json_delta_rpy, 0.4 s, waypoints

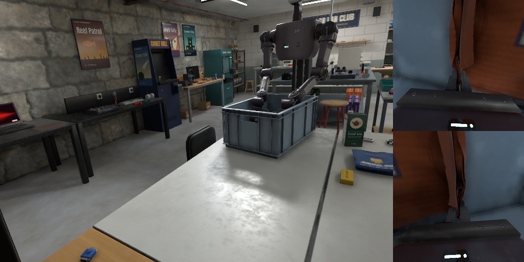R 528 -102 51, 23 -1 -97, 97 -5 23, 6. L 536 114 50, 23 -1 -97, -97 4 -23, 8. Base. Camera 2002 687 589, -70 -65 -30, -66 75 -8

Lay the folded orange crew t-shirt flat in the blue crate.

{"right": {"position": {"x": 3.6, "y": -0.3, "z": -3.6}, "rotation": {"roll": 0.0, "pitch": -1.2, "yaw": 0.1}, "grip": 0.28}, "left": {"position": {"x": 4.9, "y": -0.5, "z": -3.5}, "rotation": {"roll": 0.0, "pitch": -1.1, "yaw": 0.0}, "grip": 0.15}, "base": {"forward": -0.1, "left": 0.0, "turn_left": 0.0}}
